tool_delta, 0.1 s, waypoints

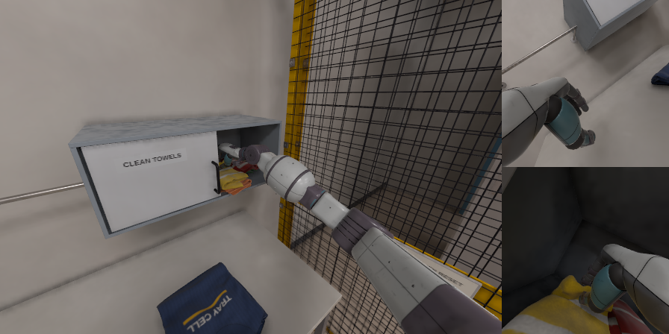R -167 320 841, -54 76 37, -53 -65 54, 3, tips 17 35 153, 30 58 153, 7 60 154. L -549 605 102, -18 88 44, 32 47 -82, 47, tips 22 -24 153, 30 -91 155, 6 -92 155. Base. Head -18 22. Camera 799, 0 37 93, 100 0 0

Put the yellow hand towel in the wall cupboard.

R497517518500500500497t507534489i498482491m500490494 L500500500500500500499t500500500i500500500m500500500 B500500500 E503504
